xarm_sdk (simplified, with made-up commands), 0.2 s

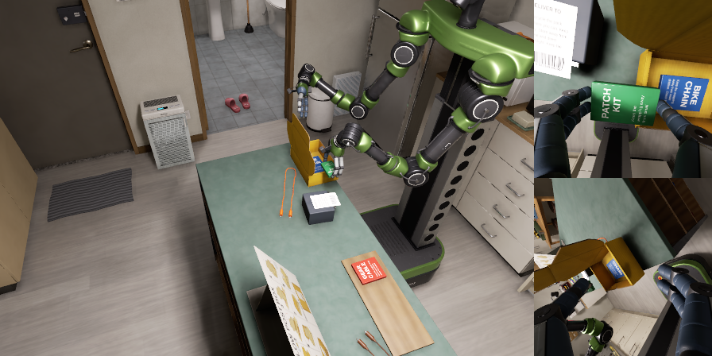R 493 -404 1011, 28 64 -72, -47 -56 -68, 96, tips 0 -57 146, 12 56 147, -12 56 147. L 514 -8 970, 15 1 -99, 1 -100 -1, 85, tips 0 53 146, 12 -49 147, -12 -49 146. Base. Camera 1143 1054 2064, -22 -69 -69, -95 31 -2
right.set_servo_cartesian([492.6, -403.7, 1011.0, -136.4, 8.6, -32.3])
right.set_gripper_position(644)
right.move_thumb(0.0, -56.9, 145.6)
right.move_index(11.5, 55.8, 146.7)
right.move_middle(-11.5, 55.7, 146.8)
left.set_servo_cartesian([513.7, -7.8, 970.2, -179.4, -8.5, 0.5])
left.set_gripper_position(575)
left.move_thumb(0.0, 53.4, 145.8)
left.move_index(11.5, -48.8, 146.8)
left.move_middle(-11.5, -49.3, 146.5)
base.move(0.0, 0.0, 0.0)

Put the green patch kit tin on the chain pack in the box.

right.set_servo_cartesian([492.6, -403.5, 1011.1, -136.4, 8.6, -32.3])
right.set_gripper_position(645)
right.move_thumb(0.0, -56.5, 145.4)
right.move_index(11.5, 56.1, 146.7)
right.move_middle(-11.5, 56.0, 146.8)
left.set_servo_cartesian([513.0, -82.7, 968.8, -179.7, -8.6, 0.3])
left.set_gripper_position(478)
left.move_thumb(0.0, 44.3, 146.3)
left.move_index(11.5, -38.8, 146.8)
left.move_middle(-11.5, -41.3, 147.2)
base.move(0.0, -0.1, 0.0)
